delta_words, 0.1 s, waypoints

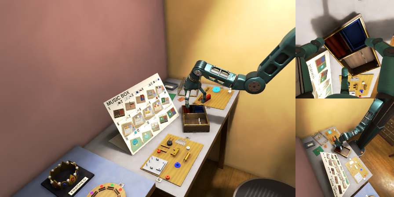R 205 634 1065, 0 100 0, 39 0 -92, 103, tips 0 -60 153, 52 30 152, -51 30 153. Base. Camera 734, -5 48 87, 99 10 0

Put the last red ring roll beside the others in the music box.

R up 4 tipaway 0 open 1t500500500i500500500m500500500
